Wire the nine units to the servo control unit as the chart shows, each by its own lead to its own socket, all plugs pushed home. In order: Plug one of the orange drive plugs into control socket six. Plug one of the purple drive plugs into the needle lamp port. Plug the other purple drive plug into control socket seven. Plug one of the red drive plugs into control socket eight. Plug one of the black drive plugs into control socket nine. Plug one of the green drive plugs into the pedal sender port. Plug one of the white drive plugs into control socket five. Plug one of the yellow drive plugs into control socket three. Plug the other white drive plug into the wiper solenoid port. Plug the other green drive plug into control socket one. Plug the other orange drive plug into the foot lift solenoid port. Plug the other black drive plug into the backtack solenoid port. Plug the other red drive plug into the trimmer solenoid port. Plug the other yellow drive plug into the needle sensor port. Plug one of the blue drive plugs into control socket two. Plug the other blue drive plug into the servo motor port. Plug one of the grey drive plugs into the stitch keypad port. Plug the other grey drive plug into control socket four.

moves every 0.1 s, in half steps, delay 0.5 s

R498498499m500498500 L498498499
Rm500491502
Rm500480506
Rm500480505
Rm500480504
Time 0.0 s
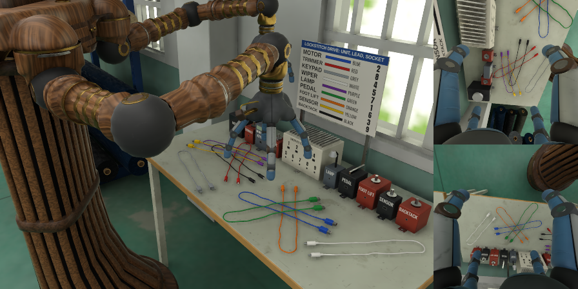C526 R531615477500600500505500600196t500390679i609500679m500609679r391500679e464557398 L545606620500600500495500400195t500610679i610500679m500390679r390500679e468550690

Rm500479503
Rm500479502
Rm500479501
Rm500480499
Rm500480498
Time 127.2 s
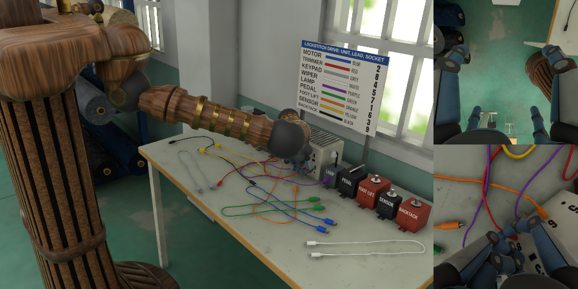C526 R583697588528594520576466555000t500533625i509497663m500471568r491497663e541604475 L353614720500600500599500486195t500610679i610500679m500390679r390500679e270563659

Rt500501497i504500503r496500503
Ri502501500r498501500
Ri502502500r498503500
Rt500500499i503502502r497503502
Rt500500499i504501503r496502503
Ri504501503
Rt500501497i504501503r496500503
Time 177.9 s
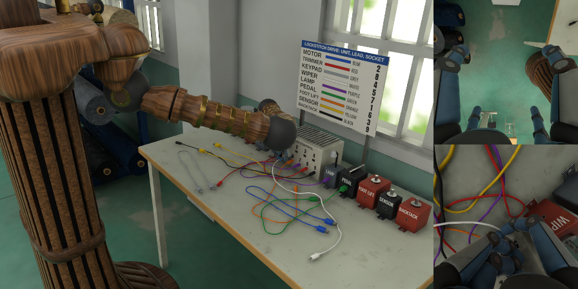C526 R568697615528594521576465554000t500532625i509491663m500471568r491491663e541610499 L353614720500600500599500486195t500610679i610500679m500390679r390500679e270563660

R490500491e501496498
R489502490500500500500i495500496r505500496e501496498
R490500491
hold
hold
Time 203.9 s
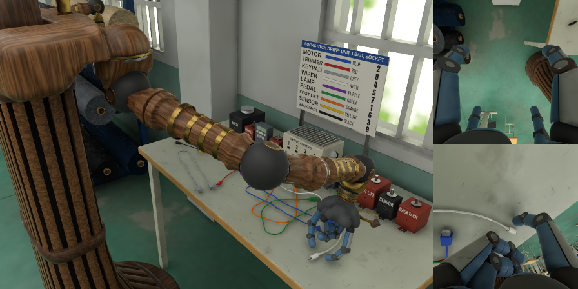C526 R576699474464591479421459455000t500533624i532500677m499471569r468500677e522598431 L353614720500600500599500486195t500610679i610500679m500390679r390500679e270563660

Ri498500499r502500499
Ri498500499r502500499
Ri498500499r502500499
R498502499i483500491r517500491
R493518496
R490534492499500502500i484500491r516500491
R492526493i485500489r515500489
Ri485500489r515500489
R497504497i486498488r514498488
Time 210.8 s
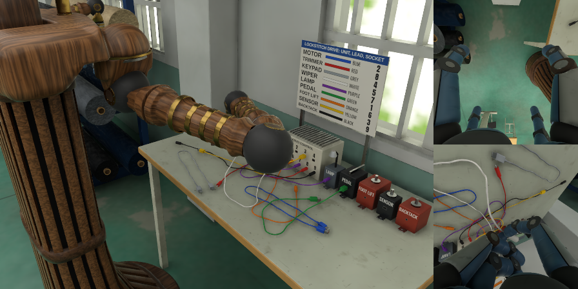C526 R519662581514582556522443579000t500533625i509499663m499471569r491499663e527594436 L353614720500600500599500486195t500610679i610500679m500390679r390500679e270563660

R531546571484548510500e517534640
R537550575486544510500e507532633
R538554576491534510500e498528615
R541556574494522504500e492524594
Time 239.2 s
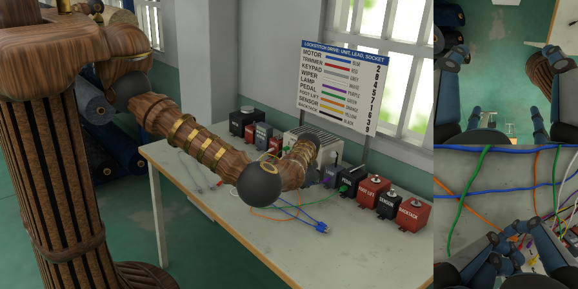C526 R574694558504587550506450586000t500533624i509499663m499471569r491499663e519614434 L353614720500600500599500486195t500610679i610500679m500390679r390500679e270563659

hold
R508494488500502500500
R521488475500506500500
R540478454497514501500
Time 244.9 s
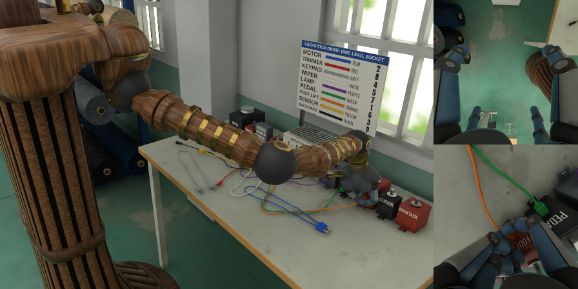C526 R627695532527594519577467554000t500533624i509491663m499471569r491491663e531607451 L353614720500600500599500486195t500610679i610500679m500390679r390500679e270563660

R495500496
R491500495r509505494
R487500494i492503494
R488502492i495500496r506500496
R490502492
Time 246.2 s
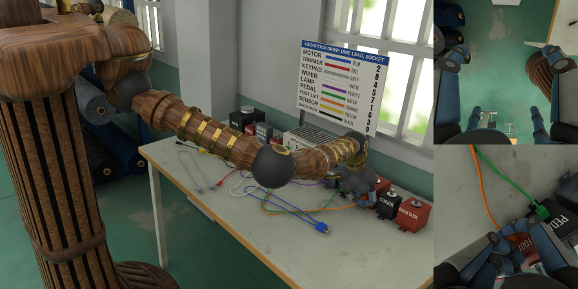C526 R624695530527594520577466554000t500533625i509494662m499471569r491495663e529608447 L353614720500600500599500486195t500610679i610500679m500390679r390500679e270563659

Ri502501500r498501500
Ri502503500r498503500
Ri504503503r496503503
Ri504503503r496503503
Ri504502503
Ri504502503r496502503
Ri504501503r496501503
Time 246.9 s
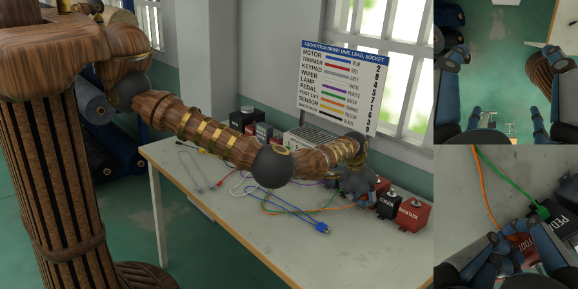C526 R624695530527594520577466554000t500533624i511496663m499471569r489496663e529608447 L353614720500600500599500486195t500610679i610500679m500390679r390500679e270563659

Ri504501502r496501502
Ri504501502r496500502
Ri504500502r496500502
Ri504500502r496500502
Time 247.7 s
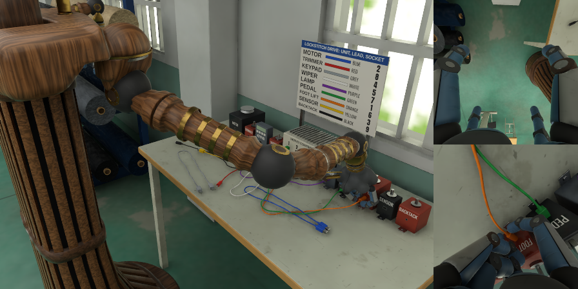C526 R624696530527594520577466554000t500533624i519500669m499471569r481500669e529608447 L353614720500600500599500486195t500610679i610500679m500390679r390500679e270563659

R465446491501496498500i505500502r495500502
R446424497500490500500i504500502r496500502
R435420519502482501500r497500502
R429430542502474501500e496468480
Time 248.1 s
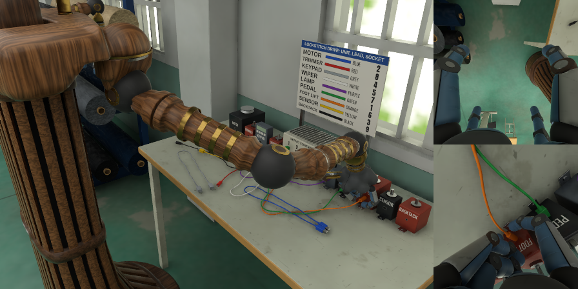C526 R624694530527594520577466554000t500533625i525500672m499471569r475500672e529608446 L353614720500600500599500486195t500610679i610500679m500390679r390500679e270563659

R424450559500470500500i502500501r498500501e504472495
R418466570502470501500r498500501e507484504
R415482573502470501500i501500501r498500501e509494511
R413492573502470501500i501500501e510504516
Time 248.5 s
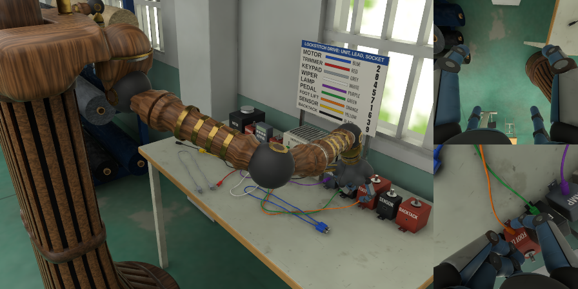C526 R615682529528594521574465558000t500533625i529500674m499471569r471500675e526601437 L353614720500600500599500486195t500610679i610500679m500390679r390500679e270563659

R411498572502472501500i501500501r499500501e510508520
R412500570502472501500i501500501r499500501e513508525
R413500573502472501500i501500501r499500501e516508528
R413500573502472501500i501500501r499500501e519508533
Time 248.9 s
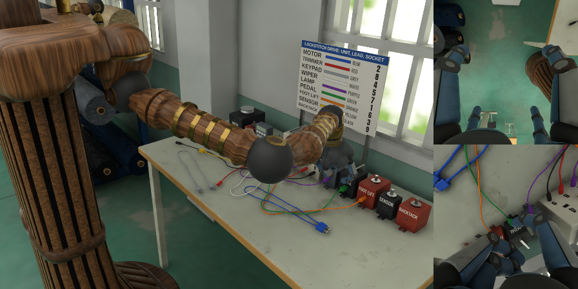C526 R598673543523593527560464572000t500533625i531500675m499471569r469500676e526597436 L353614720500600500599500486195t500610679i610500679m500390679r390500679e270563659

R414498571502472501500i501500501r499500501e519508538
R414498571502472501500i501500501r499500501e521506545
R414498571501472503500i501500501e522508547
R414498571502472501500i501500501e523508552
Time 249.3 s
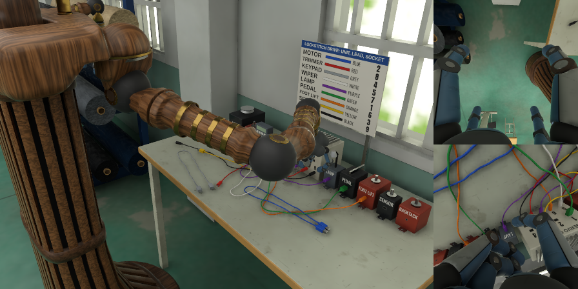C526 R579672559518593532543464583000t500533625i532500677m499471569r467500677e529598441 L353614720500600500599500486195t500610679i610500679m500390679r390500679e270563659

R414500571504472501500e522508556
R416500571504472501500e522508562
R414498571502472501500e522510568
R414498571502472501500e522508574
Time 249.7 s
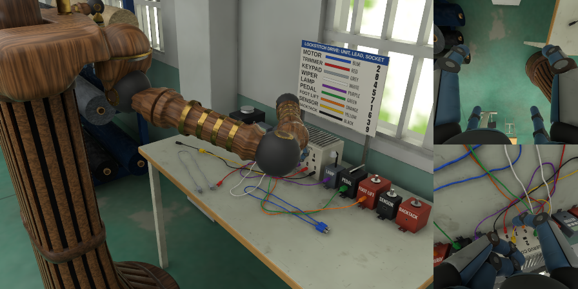C526 R560672576511593535524463590000t500533625i534500678m499471569r466500678e533599450 L353614720500600500599500486195t500610679i610500679m500390679r390500679e270563659

R414498571502472501500e519508576
R414500571502474501500e518506581
R414500571502474501500e514508585
R414498569504472501500e509508587
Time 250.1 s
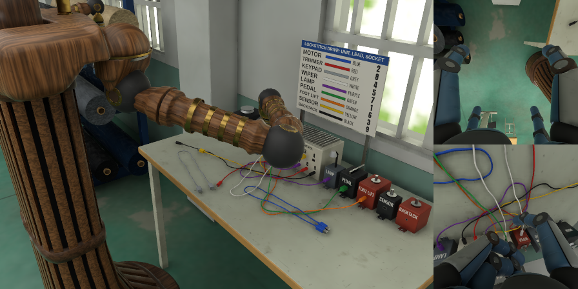C526 R539672594501592538503462592000t500533625i535500679m499471569r465500679e539601463 L353614720500600500599500486195t500610679i610500679m500390679r390500679e270563659

R416498569504472501500e506506590
R416498571502472501500e503508594
R416500571502472501500e499506599
R416500569504474501500e494506597
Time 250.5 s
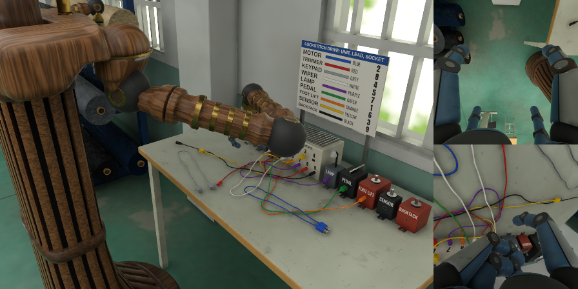C526 R522672609495592538486461591000t500533625i535500679m499471569r465500679e543602481 L353614720500600500599500486195t500610679i610500679m500390679r390500679e270563659

R419508568504474501500e488510595
R420518564501474503500
R429532557502476501500
R440542548504478501500
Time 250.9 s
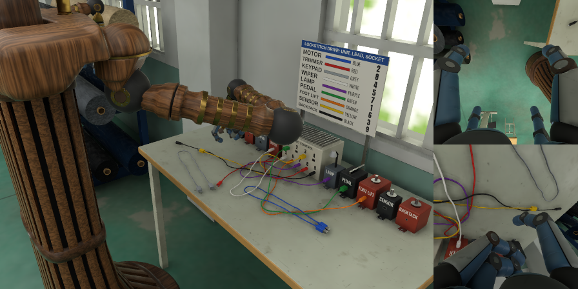C526 R501673627485592537465460585000t500533625i535500679m499471569r465500679e544603502 L353614720500600500599500486195t500610679i610500679m500390679r390500679e270563659

R461550529504486501500e479528544
R481548513502494501500
R496534501
R499520497
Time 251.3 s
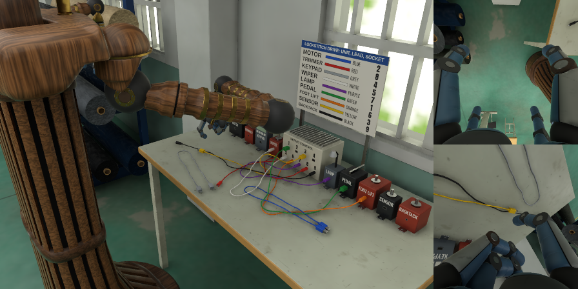C526 R484677642477591534449459576000t500533624i535500679m499471569r465500679e540606522 L353614720500600500599500486195t500610679i610500679m500390679r390500679e270563659

R501508498
hold
hold
hold
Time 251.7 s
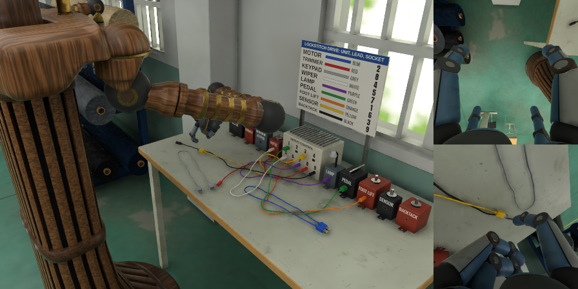C526 R478687646474591532444459572000t500533625i535500679m499471569r465500679e537611528 L353614720500600500599500486195t500610679i610500679m500390679r390500679e270563659

hold
hold
R501498496
R502498494
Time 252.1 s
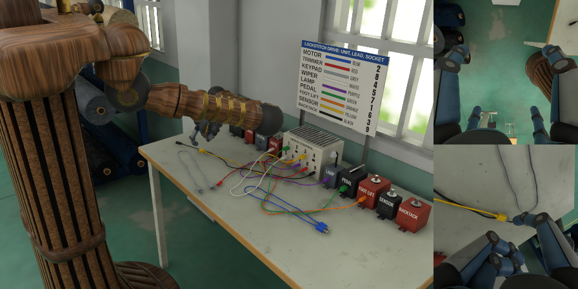C526 R478688647474591533445458572000t500533625i535500679m499471569r465500679e537612528 L353614720500600500599500486195t500610679i610500679m500390679r390500679e270563659

hold
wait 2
R503504497500494500500
R506510496500488500500
R511520493500482500500
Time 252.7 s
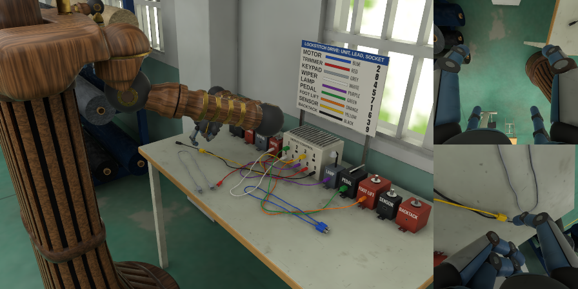C526 R478688646474591533445458572000t500533625i535500679m499471569r465500679e537612527 L353614720500600500599500486195t500610679i610500679m500390679r390500679e270563659

R513526492500476500500
R513532494500478500500
R508536494501484498500e493510508
R504528495e496506507
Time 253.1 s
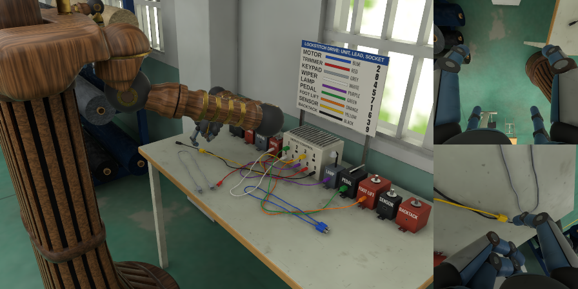C526 R479690646472591531440458568000t500533624i535500679m499471569r465500679e537612527 L353614720500600500599500486195t500610679i610500679m500390679r390500679e270563659

R501518496500498500500
R501508498
hold
hold
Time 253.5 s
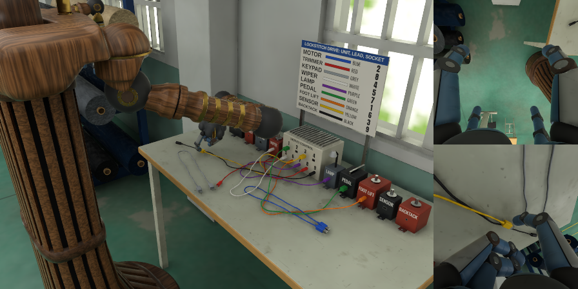C526 R481696645469591527431459560000t500533625i535500679m499471569r465500679e536614528 L353614720500600500599500486195t500610679i610500679m500390679r390500679e270563659

hold
hold
Ri499500500r501500500
Ri498500499r502500499
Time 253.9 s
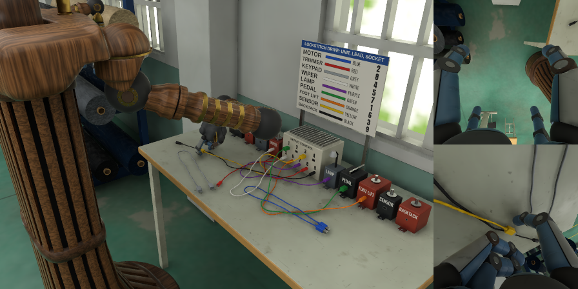C526 R481699645468591527431459559000t500533625i534500679m499471569r466500679e535615528 L353614720500600500599500486195t500610679i610500679m500390679r390500679e270563659

hold
Ri498500499r502500499
Ri498500499r502500499
Ri498500499r502500499
Ri498500499r502500499
Ri498500499r502500499
Ri498500499r502500499
Ri498500499r502500499
Ri498500499r502500499
Ri498500499r502500499
R499502497i483500491r517500491
R497516501500498500500
R494528504502494501500i484500491r516500491
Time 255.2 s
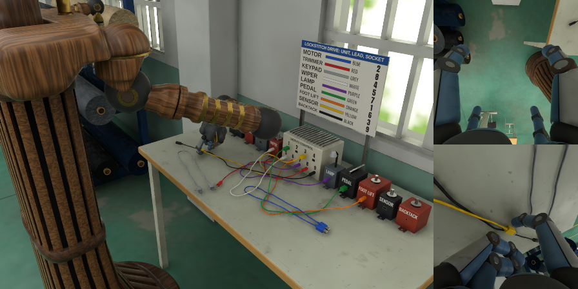C526 R482699645468591527431459559000t500533625i529500676m499471569r471500676e535615528 L353614720500600500599500486195t500610679i610500679m500390679r390500679e270563659

R494522504i485500489r515500489
Ri485500489r515500489
Ri485500489r514500489
hold
R499498497
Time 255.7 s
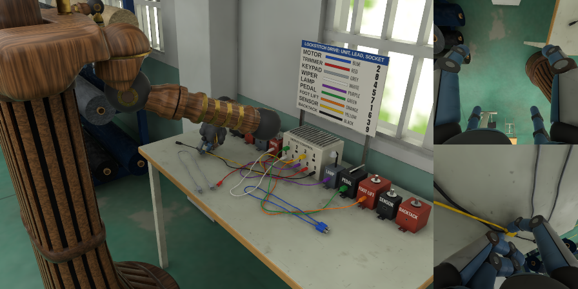C526 R481703646467591527429458557000t500533625i515500668m499471569r487500666e534617529 L353614720500600500599500486195t500610679i610500679m500390679r390500679e270563659

R499490497
R499472497503500503500
R499456496508500509500e509494480
R501462496509500511500
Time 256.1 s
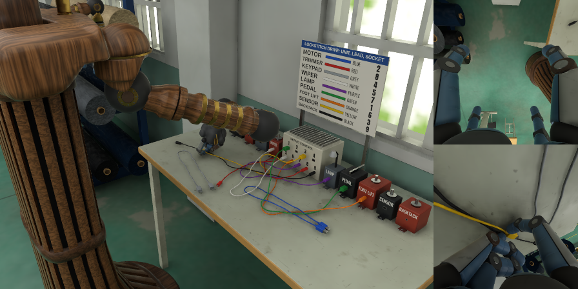C526 R481703646467591527429458557000t500533625i515500668m499471569r487500666e534618529 L353614720500600500599500486195t500610679i610500679m500390679r390500679e270563659

R501476496508500509500
R501488498504500506500
hold
hold
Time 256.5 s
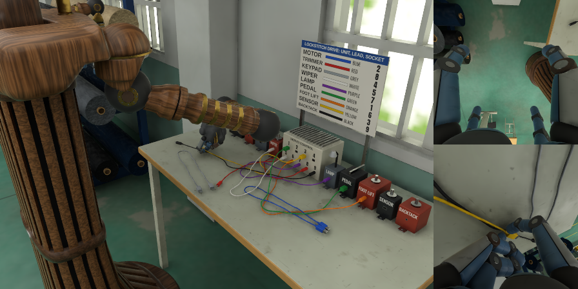C526 R481698646465589529431455556000t500533624i515500668m499471569r487500666e535617527 L353614720500600500599500486195t500610679i610500679m500390679r390500679e270563659

hold
hold
hold
R506488502500502500500
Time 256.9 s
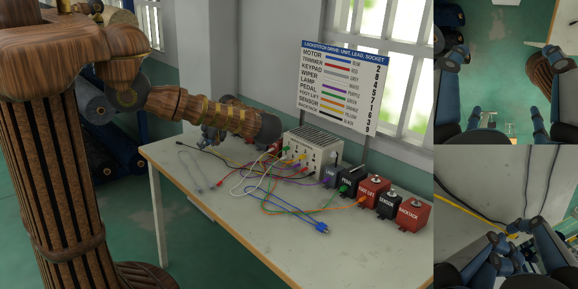C526 R481694646461586532433450554000t500533624i515500668m499471569r487500666e535618524 L353614720500600500599500486195t500610679i610500679m500390679r390500679e270563659

R511478510500506500500
R520466521497514497500
R527464528494524494500
R529480528492534493500e503468530
R525504527492536493500e498478533
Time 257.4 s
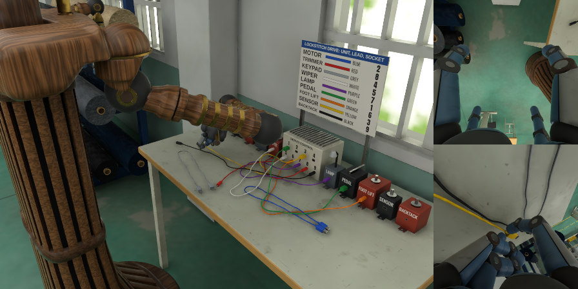C526 R481694646461586532433450554000t500533625i515500668m499471569r487500666e535618524 L353614720500600500599500486195t500610679i610500679m500390679r390500679e270563659

R524532525494524494500
R522554522497512497500
R517556514501506498500
R507546504
